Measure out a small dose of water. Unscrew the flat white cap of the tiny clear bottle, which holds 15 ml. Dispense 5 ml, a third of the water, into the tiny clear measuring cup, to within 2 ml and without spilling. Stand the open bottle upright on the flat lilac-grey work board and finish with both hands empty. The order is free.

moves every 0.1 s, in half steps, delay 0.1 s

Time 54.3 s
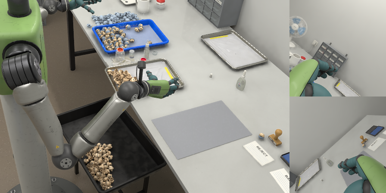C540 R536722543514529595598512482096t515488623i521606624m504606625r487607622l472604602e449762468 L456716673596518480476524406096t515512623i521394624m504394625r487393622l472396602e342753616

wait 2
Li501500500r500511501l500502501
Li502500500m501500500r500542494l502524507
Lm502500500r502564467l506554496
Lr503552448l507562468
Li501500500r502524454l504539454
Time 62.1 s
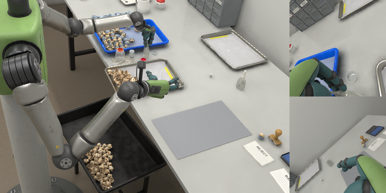C540 R536722543514529595598511482096t515488623i524605624m506606625r490540567l478539560e449762468 L527782695500600500436500423009t515470626i525448626m506444627r490460566l478461560e429739651

Lt501484496i498506498m500508496r500500497l501500497
hold
Lr500500497
Li498505498m499507497r500500497l501500497
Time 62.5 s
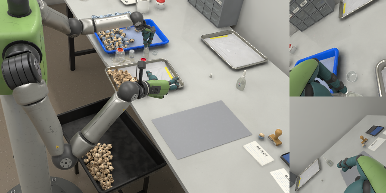C540 R536722543514529595598511482096t515488623i524605624m506606625r490540567l478539560e449762468 L527782695500600500436500423006t514469626i524451625m507446626r490460564l479461558e429739651

Lt501484496r500500497
hold
Lr500500497l500500498
Ll500500498
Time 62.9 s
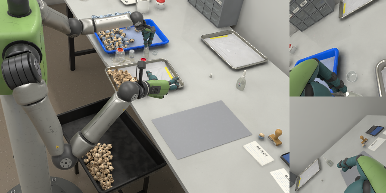C540 R536722543514529595598511482096t515488623i524605624m506606625r490540567l478539560e449762468 L527782695500600500436500423006t515468626i525450626m506445627r490460560l479461554e429739651

Lr500499497l500500498
L500498500l500499498
L500484500
L500464497r499499499
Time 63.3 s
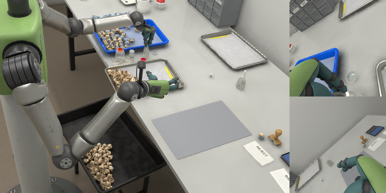C540 R536722543514529595598511482096t515488623i524605624m506606625r490540567l478539560e449762468 L527781695500600500436500423006t515468626i524450626m506445627r491459557l479460552e429739651

L506440486l500499499e501486513
L511434468r499499499
L518454438r500498499l500499499
L524480416
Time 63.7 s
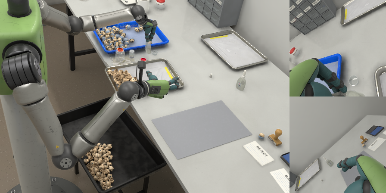C540 R536722543514529595598511482096t515488623i524605624m506606625r490540567l478539560e449762468 L529769688500600500436500423005t515468626i524450626m506445627r490458556l478459551e430737652

L527494402
L529498403
L529500403
L529502403
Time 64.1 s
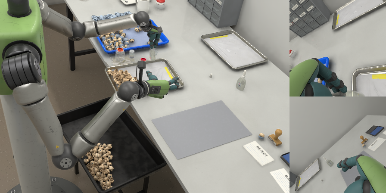C540 R536722543514529595598511482096t515488623i524605624m506606625r490540567l478539560e449762468 L535769667500600500436500423005t516468626i524450626m506445627r490457556l478458551e435741644

L526514406
L523528420
L512546452e508512476
L505552482
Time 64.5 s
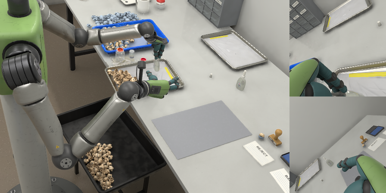C540 R536722543515529595598512482096t515488623i524605624m506606625r490540567l478539560e449762468 L540775650500600500436500423004t516467626i524450626m506445627r490457556l478458551e439744635

L500542497
L500528500
hold
hold
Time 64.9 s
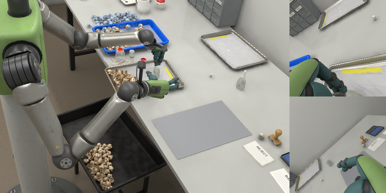C540 R536722543514529595598511482096t515488623i524605624m506606625r490540567l478539560e449762468 L540781650500600500436500423004t516467626i524451625m506445627r490457556l478458551e439746634

L500500500
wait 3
Lt500488496i499503499m500506497r500500501l500500501
Lt500496498i500494501m500498498r500502503l501502502
Lt499505499i500490500m500489499r500502505l501502505
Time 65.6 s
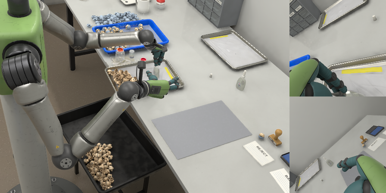C540 R536722543514529595598511482096t515488623i524605624m506606625r490540567l478539560e449762468 L540781650500600500436500423005t516467625i524450626m507445627r490457556l478458551e439745634

Lt499508499i500486500m499486499r500502508l501502507
Lt499510499i500482499m499487499r500501507l500501506
Lt500506500i499488500m500494500
Lt500502500i499494500r500500502l500500502
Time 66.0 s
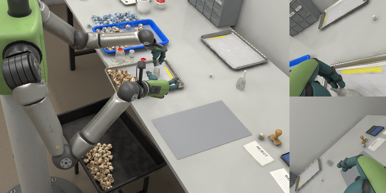C540 R536722543514529595598511482096t515488623i524605624m506606625r490540567l478539560e449762468 L540781650500600500436500423028t515475624i524433625m506431625r490460565l479461558e439746634

hold
hold
hold
L500478500t500505500i500495500m500495500
L497454503t500508500i500492500m500492500
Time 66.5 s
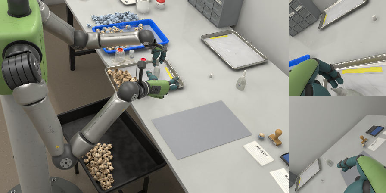C540 R536722543514529595598511482096t515488623i524605624m506606625r490540567l478539560e449762468 L540780650500600500436500423032t515476624i523430626m506429626r490460566l478461560e439745634

L484438521
L467440543
L445472567500502500500
L429510585
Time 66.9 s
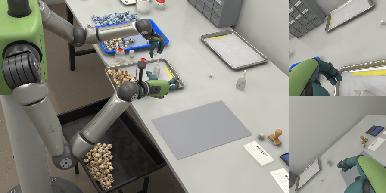C540 R536722543514529595598512482096t515488623i524605624m506606625r490540567l478539560e449762468 L533769659501600500436500423046t515483624i523423626m507422626r490460566l479461560e433744642

L423528593e420506555
L422528595
L423528593500502500500
L425528589
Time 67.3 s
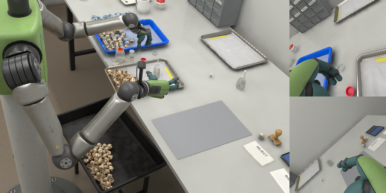C540 R536722543514529595598511482096t515488623i524605624m506606625r490540567l478539560e449762468 L516775679500600500435500424046t515484624i523422626m506422626r490460566l479461560e416745652

L436522575
L452518557
L475510532
L491504511
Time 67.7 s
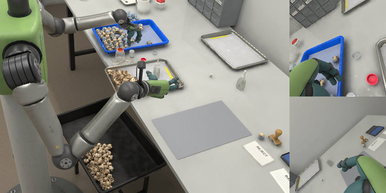C540 R536722543514529595598511482096t515488623i524605624m506606625r490540567l478539560e449762468 L506779691501600500435500424046t515484624i523422626m506422626r490460566l479461560e405744657

hold
hold
L501504499500516500500
L501510499499532501500
L500512500499542501500
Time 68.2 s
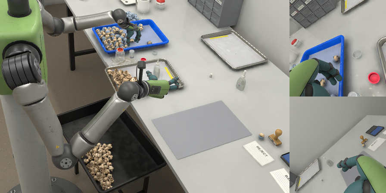C540 R536722543514529595598512482096t515488623i524605624m506606625r490540567l478539560e449762468 L506779691500600500429500430046t515484624i523422626m506422626r490460566l479461560e404743658

L499514499500546500500
L499514499500548500500
L501514499500550500500
L501514499499548499500
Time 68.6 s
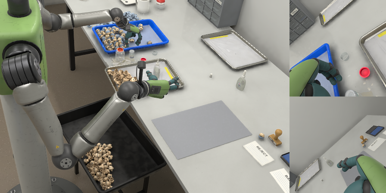C540 R536722543514529595598511482096t515488623i524605624m506606625r490540567l478539560e449762468 L505782691499600500409500458046t515484624i523422626m506422626r490460566l479461560e400739662

L500514500499548499500
L499518499500548500500
L499526499500542500500
L500534500500528500500
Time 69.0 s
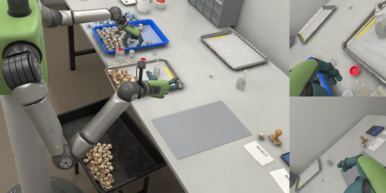C540 R536722543514529595598511482096t515488623i524605624m506606625r490540567l478539560e449762468 L506786691500600500400500493046t515484624i523422626m506422626r490460566l479461560e402736664

L500536500
L499524499
L499510499
L500502500500500500500
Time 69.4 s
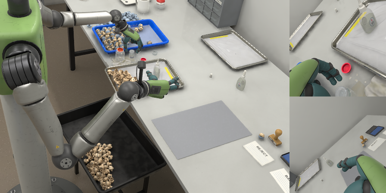C540 R536722543514529595598511482096t515488623i524605624m506606625r490540567l478539560e449762468 L505792691500600500400500501046t515484624i523422626m506422626r490460566l479461560e403737663

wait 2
Lt500496500i500503500m500503500
Lt500494500i500505500m500505500
Li500505500m500505500
Lt500495500i500505500m500505500
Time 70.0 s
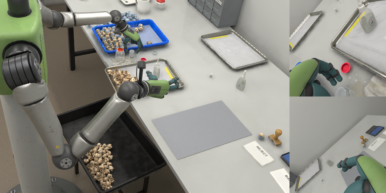C540 R536722543514529595598511482096t515488623i524605624m506606625r490540567l478539560e449762468 L506792691500600500400500501039t515480624i523426626m506426626r490460566l479461560e403737663

Lt500496500i500505500m500505500
Lt500496500i500506500m500505500
Lt500496500i500506500m500506500
Lt500496500i500506500m500506500
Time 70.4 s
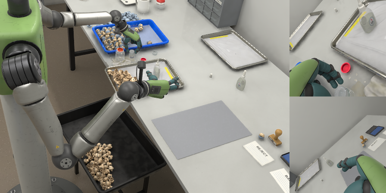C540 R536722543514529595598511482096t515488623i524605624m506606625r490540567l478539560e449762468 L506792691500600500400500501028t515475624i523432626m506432626r490460566l479461560e403737663

Lt500496500i500506500m500506500
Lt500501500i500506500m500500499
Lt500494498i500502499m500503498
L500500500t501485496i499505498m500506497r500500498l500499498
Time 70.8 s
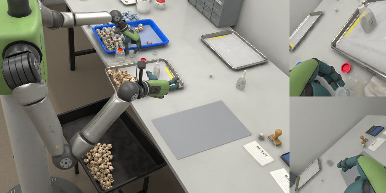C540 R536722543514529595598511482096t515488623i524605624m506606625r490540567l478539560e449762468 L506792691500600500400500501024t515475625i524438626m506435626r490460566l479461560e403737663

Lt502478494i499507497m499509497r500500497l501500497
Lt502484496i499506498m499508498l501499497
Li499507498r500500497l501499497
Lt501485496m500509497r500500497
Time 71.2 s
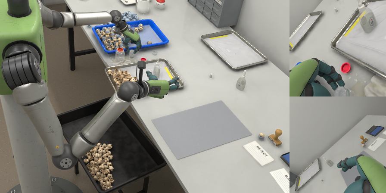C540 R536722543514529595598511482096t515488623i524605624m506606625r490540567l478539560e449762468 L506792691500600500400500501021t515472624i524437625m506435626r490460563l479460557e403737663

Ll500500498
Lt501484495i499508497r500500497l500500498
Ll500500498
R500500500501500501500t500503501i500494501m500497500 L500496500t501483495m500509496r500499497l500499498
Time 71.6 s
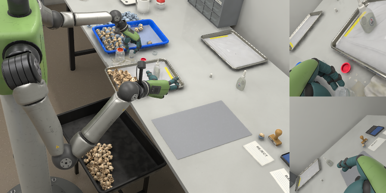C540 R536722543514529595598511482096t515488623i524605624m506606625r490540567l478539560e449762468 L506792691500600500400500501021t516472624i524437625m506435626r490460560l479460554e403737663

R494506500508496506500t500508501i500489501m500492500 L500480500i498508498l500499498
R489514500515490513500t500512501i500486501m500488500 L500456500t501482495m500510496
R483520497525486520500t500511501i500488500m500488500 L500430494499504499500r499499498l500499498
R479526498532484528500t500512500i500489500m500488500 L500410483499512499500t501481494i498509497
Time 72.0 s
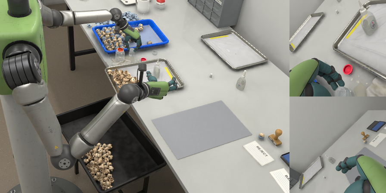C540 R534723543508522597597519488082t515497624i524593626m506597625r490540567l478539560e446763466 L505785691500600500400500502021t516472624i524437625m506435625r490459557l478459552e402735665

R476526498536482529500t500512500i500490500m500488500 L498408455494530497500
R476528501536480529500t500511500i500496500m500489500 L497414431492546494500t501480494i499510497r500498499
R476528501536480529500t500504500i500496500m500495500 L495424414490556493500t501479494m499511496
R474528502536480529500t500503500m500496500 L495426405489562491500r500499500
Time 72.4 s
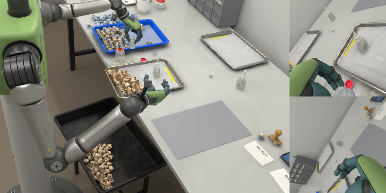C540 R529727543494499600592538506059t515509625i524582626m506584625r490540567l478539560e441764466 L505769682503600497402503521021t516472624i523437625m507435625r490458556l478458551e400731668

R475528499535482528500t500503500r500500499 L495430405489562491500
R474528502533482529500t500513499i500493500m500493499r500500497l501500498 L496432404489562491500
R473528504535480530500t500499500i500499500m500499500r500500499l501500500 L495432402489562491500
R473530504536480529500t500498500i500501500m500501500e474508514 L496432401489564491500
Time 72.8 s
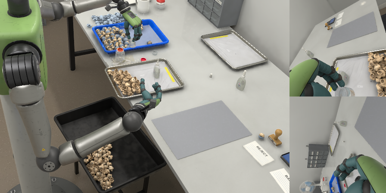C540 R522733543482467593577553534045t515518624i524578626m506578625r490540565l479539559e433767469 L504751658506599487426513566020t515472624i524438625m506436625r490457556l478458550e407729668

R473528504535482528500t500495500r500500501l500500501e479504504 L496438401490566490500
R473528504536480529500e480502497 L498442394492568486500
R473528504536480529500e484502498 L499452390492568480500
R472528505535480528500e484502498 L501460388493568476500
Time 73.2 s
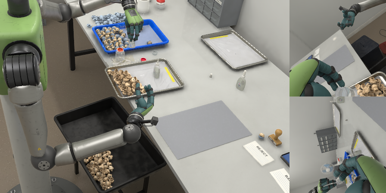C540 R516738544480439577559555559052t515513624i524580626m506580625r490540566l479539560e428768469 L503738636508597479468522592020t515472624i524438625m506436625r490457556l478458550e420729664

R470526506535482528500e484502504 L499466387493570473500
R469522514533482529500e486502505 L499466390493570473500e563488473
R467508538529484525500e493502507 L499466390493568473500e560468484
R468492559522488517500e501500504 L499466392493566473500e564460483
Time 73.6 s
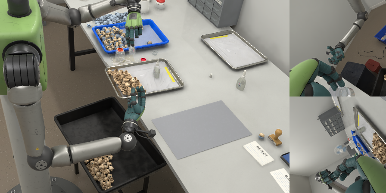C540 R511742545485420558540549578052t515513624i524580626m506580625r490540566l479539560e426768470 L503731614513595471517527595020t515472624i524438625m506436625r490457556l478458550e430729659

R478484560511494509500e510500502 L501466391493568473500e571458473
R486482549503498503500e516498496 L501466391493568473500e576454466
R492488527e511498495 L501468397495564474500e573448463
L501470402496560476500e570442460
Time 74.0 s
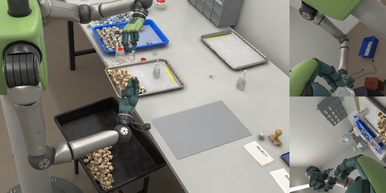C540 R506739556489413548532543585052t515513624i524580626m506580625r490540566l479539560e427768471 L502723590515590460566521572020t515472624i524438625m506436625r490457556l478458550e446720654

R500500500 L500476422496546482500e555454461
L501482446496532487500e537468470
L501488466497522491500e524476482
L500492477499514493500e514480489
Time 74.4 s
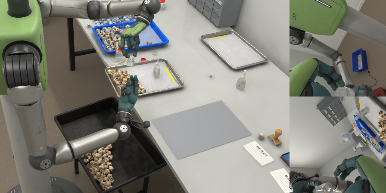C540 R505739557489413548532543585052t515513624i524580626m506580625r490540566l479539560e427768470 L502718572512587452590511541020t515472624i524438625m506436625r490457556l478458550e459708645

Le507490496
L500500497499502499500
hold
L500500500
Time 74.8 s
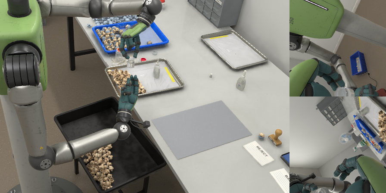C540 R505739557489413548532543585052t515513624i524580626m506580625r490540566l479539560e427768470 L502717570512586451592509537020t515472624i524438625m506436625r490457556l478458550e460707644

R499498501499500501500
R496486507497502506500
R493472513494506511500
R490460518493510515500
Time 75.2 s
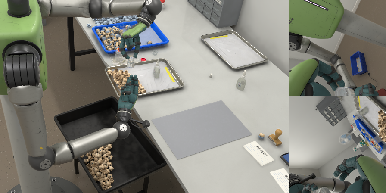C540 R505736558492414550531545583052t515513624i524580626m506580625r490540566l479539560e426768468 L502717570512586451592509537020t515472624i524438625m506436625r490457556l478458550e460707644

R490456521494510514500
R493458521496506510500
R498464518
R500480511 Lt500479493i498510496m500509496
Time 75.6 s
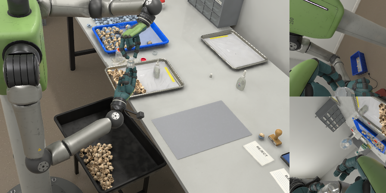C540 R503727563502416554532552580052t515513624i524580626m506580625r490540566l479539560e427767465 L502717570512586451592509537020t515472624i524438625m506436625r490457556l478458550e460707644

hold
R499500501
hold
Lt502490496i499504499m500506498
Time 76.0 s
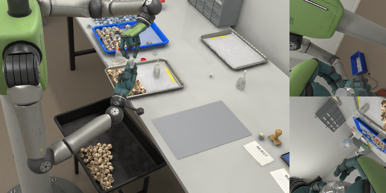C540 R503726564502416554532552580052t515513624i524580626m506580625r490540566l479539560e427767465 L502717570512586451592509537000t515456620i523446622m506443622r490457556l478458550e460707644

Lt502496499i499503500m500504500
Rt500506500i500495500m500495500 Lt500510505i501496503m500498503r500503510l501503509
Lt500509505i501497502m500499503
Ri500495500m500495500 Lt500506504i501499502m500500503
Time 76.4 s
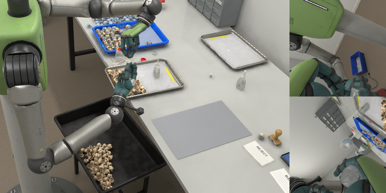C540 R503726564502416554532552580047t515516624i524578626m506578625r490540566l479539560e427767465 L502717570512586451592509537000t515459622i523444624m506445623r490459560l479460555e460707644

Rt500504500i500494500m500495500 Lt500499502i501502501m500503501r500500503
Rt500499500i500494500m500495500 Lt500496500i500503500m500504500
Ri500494500m500495500 Lt500495500i500505500m500504500
Ri500494500m500495500 Lt500496498i499502499m500502499
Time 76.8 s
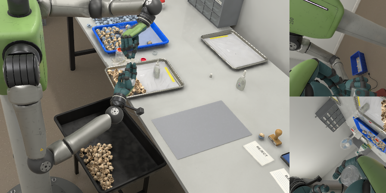C540 R503726564502416554532552580037t515519624i524571626m506572625r490540566l479539560e427767465 L502717570512586451592509537000t515460624i524445625m506447625r490460566l479461559e460707644

Ri500494500m500495500 Lt501488496i499506498m500505497r500499498l500500498
Ri500494500m500495500 Lt502481492i498509496m500509495r500500497
Ri500494500m500495500 Lt502483493i498508497m500508496r500500497l501500497
Ri500494500m500495500 Lt501493498i499503499m499503499r500500497l501499497
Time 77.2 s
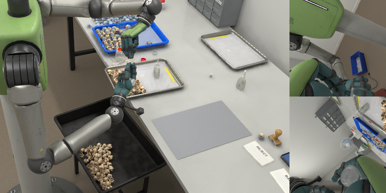C540 R503726564502416554532552580032t515518624i524564626m506566625r490540566l479539560e427767465 L502717570512586451592509537000t515455623i524448625m507449624r490460564l479461558e460707644

Ri500494500m500495500 Lt500499500i500501500m499501500r500500497
Ri500494500m500495500 Lt500500499i500501500m499500500r500500497l500500498
Ri500494500m500495500 Lt500499499i500501500r500499498l500499498
Ri500493499m500495500 Ll500499499
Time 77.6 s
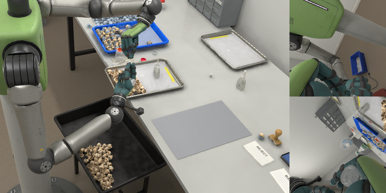C540 R503726564502416554532552580026t515518624i524557626m506559625r490540566l479539560e427767465 L502717570512586451592509537000t515457623i524448625m506449625r490460560l479460555e460707644

Rm500495500
Rm500495500 Lt500497500m500501500l500500501
Ri500499500m500495500 Lr500500501
Rt500508500i500499500m500499499
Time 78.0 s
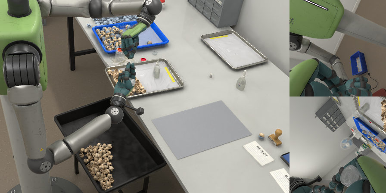C540 R503726564502416554532552580020t515518624i524551625m506553625r490540566l479539560e427767465 L502717570512586451592509537000t515457624i524448625m506449625r490459560l479459554e460707644

Rt500514498i499496499m500497498r500500498l500500498
Rt500508500i500499500m500499500r500500501l501500500 Lt500499499i500500499m500500499
Rt500506499i499499499m500498499r501500500 Lt500506500i500494500m500494500r500500502l500500502
R503500503501500499500t501510498i499496498m500496498r500500498l500500499 Lt500514500i501489500m500487500
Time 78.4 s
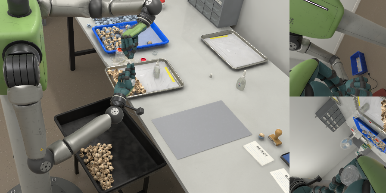C540 R503726564502416554532552580007t515527624i523549625m506551625r490540566l479539559e427767465 L502717570512586451592509537000t515457624i524447625m506448625r490459561l479459555e460707644

R506498503504496493500t502518495i498492497m500492496l500500497 Lt500516501i500487501m500485501
R507498504506494489500t501516495i498493497r500500497 Li500490500r500500502l500500502
R508500503504492487500t501514496i498493498m499493498r500500497l501501497
R506500503504492490500t500505499i499496498m499498500r500500497 Lr500500502
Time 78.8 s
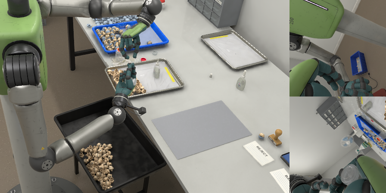C540 R504726565496414551532547582000t516537622i522545623m506545622r490540563l479539557e430768470 L502717570512586451592509537024t515472624i524434625m506433626r490459563l478460557e460707644

R504498501504494490500t500497502i500499500m500501502r500500497l501501498 Lr500500502l500501501
Rt500496501m501502502r500500497l500500498
R501500501r500501498l500501498 Lr500501501
Rl500500499 Ll501500501
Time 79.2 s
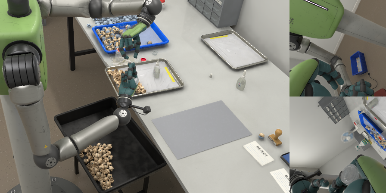C540 R505725565489413549531543584000t515533623i523545624m506545624r490540560l479540554e431768472 L502717570512586451592509537026t515473624i524433625m506432626r490459565l478460559e460707644

Rt501508498i499497499m499497499r499501500l500500501 Ll501500501
Rt502515495i498494497m499494496r499501500l500500501
Rt496486500
Rt496483502
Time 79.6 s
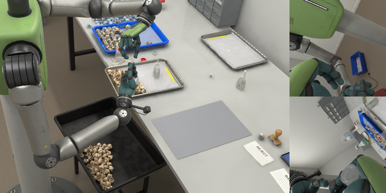C540 R505725565489413549531544584000t515535623i522544624m506544623r490541559l478540554e431768472 L502717570512586451592509537026t515473625i524433625m506432626r490460566l479460560e460707644

Rt497483501
Rt498483500
Rt498486500i500499500
Rt499491500
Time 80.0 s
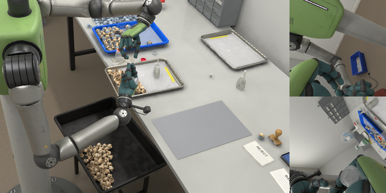C540 R505725565489413549531544584008t512517624i521539621m505540620r490541559l478541554e431768472 L502717570512586451592509537026t515473625i524433625m506432626r490460566l479460560e460707644

Rt499494500
hold
hold
hold
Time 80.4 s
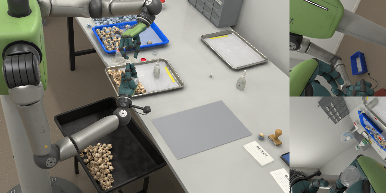C540 R505725565489413549531544584018t510506624i521538621m505540620r490541559l478541554e431768472 L502717570512586451592509537026t515473625i524433625m506432626r490460566l479460560e460707644

hold
R514506495
R529514489
R544520485
R557522481
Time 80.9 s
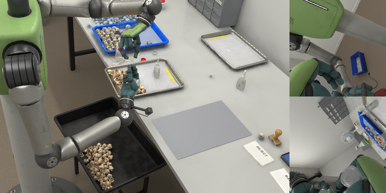C540 R509727563489413549531544584018t510505624i521538621m505540620r490541559l478541554e435768473 L502717570512586451592509537026t515473625i524433625m506432626r490460566l479460560e460707644

R570518477
R577514479
R580510479
R580510479
